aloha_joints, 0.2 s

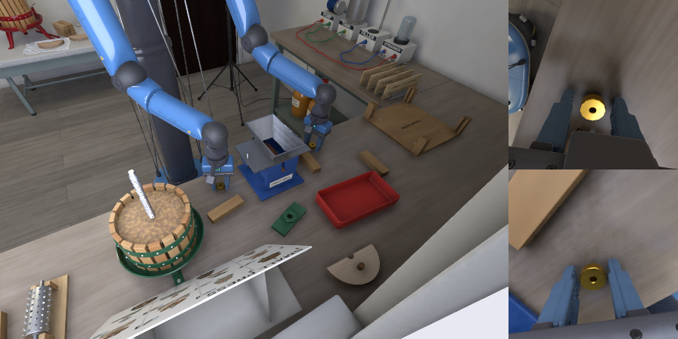R joints -16 9 74 0 -83 -126, 470 -101 16, 0 0 -100, -61 -79 0, 35. L joints 10 21 58 0 -78 84, 539 298 16, 0 0 -100, 100 7 0, 44. Torso joints 802. Base. Camera 964 -403 718, -50 46 -74, 66 75 2
[0.180, 0.362, 1.004, 0.003, -1.367, 1.465, 0.47, -0.285, 0.165, 1.283, 0.000, -1.450, -2.199, 0.37, 0.802, 0.000, 0.000, 0.000]

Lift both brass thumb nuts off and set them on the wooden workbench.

[0.180, 0.362, 1.002, 0.003, -1.366, 1.465, 0.47, -0.285, 0.165, 1.283, 0.001, -1.449, -2.199, 0.50, 0.802, 0.000, 0.000, 0.000]
